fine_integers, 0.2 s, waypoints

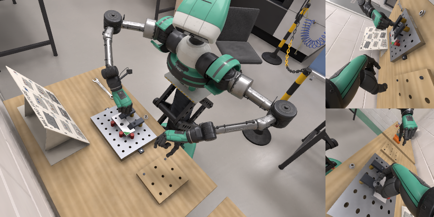R 431 -31 92, 0 1 -100, -4 100 1, 3, tips 14 33 124, 18 60 125, 7 44 66, -10 40 59, -21 40 53. L 451 278 151, 57 2 -82, -35 91 -22, 32, tips 15 -14 124, 15 -79 125, 6 -44 74, -10 -40 66, -21 -39 60. Base. Camera 850 564 970, -51 -43 -75, -75 64 14
43125,-3057,9222,-678,31372,82,321,1421,3343,12397,1754,5961,12520,675,4366,6643,-975,4044,5864,-2117,3957,5324,45145,27752,15051,-5486,24799,-1450,3249,1457,-1387,12433,1502,-7894,12497,640,-4378,7425,-982,-3991,6607,-2102,-3874,5999,0,0,0

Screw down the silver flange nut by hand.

43155,-2954,9091,4521,31129,112,0,1750,5226,11726,1935,4054,11744,674,4366,6422,-988,4086,5810,-2109,4038,5188,45196,27786,14991,-5470,24817,-1430,3210,1466,-1470,12431,1507,-7943,12492,641,-4380,7436,-987,-4004,6591,-2073,-3865,5993,12,11,2
